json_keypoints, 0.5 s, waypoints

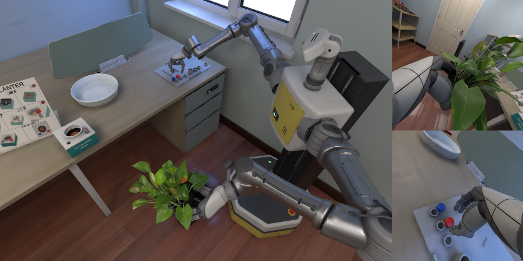R 554 -664 807, 0 0 -100, 94 -35 0, 43, tips 14 21 134, 26 80 136, 7 81 135, -11 43 71. L 619 334 982, 78 -45 -43, -50 -87 0, 71, tips 12 -8 133, 25 -100 137, 8 -92 135, -11 -47 60. Base. Camera 625 648 1681, -10 -65 -75, -99 15 1
{"right": {"points": [553.8, -664.4, 926.8, 524.2, -653.3, 806.8, 583.1, -675.3, 806.7], "thumb": [13.8, 21.3, 134.1], "index": [25.8, 80.2, 135.7], "middle": [7.2, 80.6, 135.1], "ring": [-10.6, 43.2, 71.4]}, "left": {"points": [525.4, 387.9, 1033.8, 596.4, 294.5, 981.7, 641.9, 373.7, 981.6], "thumb": [11.7, -8.4, 133.5], "index": [24.9, -99.9, 137.3], "middle": [7.6, -92.2, 135.2], "ring": [-10.7, -47.0, 60.2]}, "base": [0.0, 0.0, 0.000]}

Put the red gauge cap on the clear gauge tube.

{"right": {"points": [553.6, -664.3, 894.2, 524.0, -652.9, 774.3, 582.8, -675.3, 774.2], "thumb": [14.2, 21.0, 134.1], "middle": [7.1, 80.7, 135.0], "ring": [-10.6, 43.2, 71.5]}, "left": {"points": [525.2, 387.6, 1034.4, 600.1, 300.9, 982.3, 637.9, 366.9, 982.3], "thumb": [5.7, -24.3, 132.7], "index": [24.9, -99.8, 137.3], "middle": [8.1, -78.1, 133.2]}, "base": [0.0, 0.1, 0.000]}
